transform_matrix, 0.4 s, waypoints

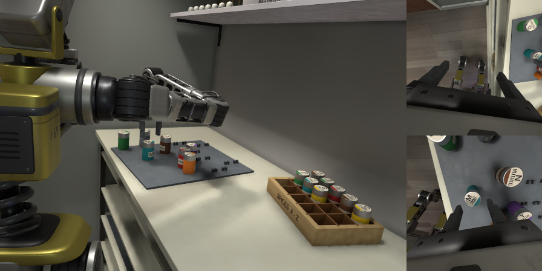R 445 -266 116, -1 -1 -100, 53 -85 0, 56. L 402 37 272, 0 0 -100, 0 -100 0, 110. Base. Camera -685 -275 444, 95 -16 -27, -14 -99 10
right matrix: 0.847 0.531 -0.006 0.445 0.531 -0.847 -0.007 -0.266 -0.009 0.003 -1.000 0.116; gripper: 0.056
left matrix: 1.000 0.001 0.000 0.402 0.001 -1.000 0.000 0.037 0.000 0.000 -1.000 0.272; gripper: 0.110
base: 0.000 0.000 0.000

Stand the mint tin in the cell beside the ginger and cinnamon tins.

right matrix: 0.833 0.553 -0.002 0.449 0.553 -0.833 -0.003 -0.261 -0.003 0.001 -1.000 0.070
left matrix: 1.000 0.001 0.000 0.402 0.001 -1.000 -0.001 0.037 0.000 0.001 -1.000 0.272
